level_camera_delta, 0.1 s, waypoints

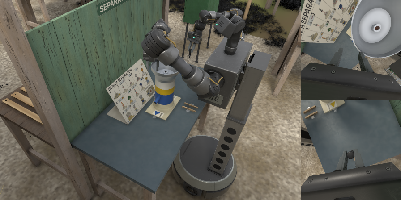R 337 965 1628, -28 91 -32, -76 0 65, 20. L 16 797 1132, 0 100 0, 100 0 -9, 48. Base. Camera 1194, 0 69 73, 100 0 0

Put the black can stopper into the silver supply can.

R492466487500498500480 L477509481499501500500 B500500499
